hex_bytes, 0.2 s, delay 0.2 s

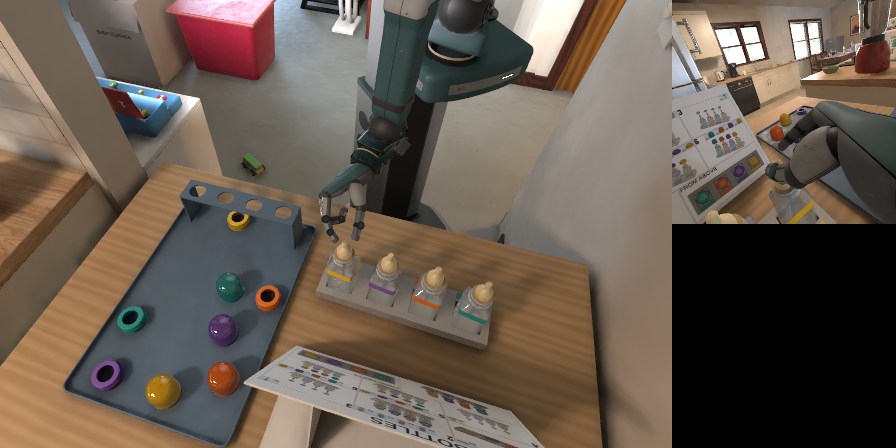R 26 626 444, 11 55 -83, -97 -11 -20, 12, tips 15 28 124, 15 66 125, 6 43 73. Base. Camera 812, 1 80 60, 100 -2 0

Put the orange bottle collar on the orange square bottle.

80A8007F7800800800E1080080080080080080080180C80A800800800
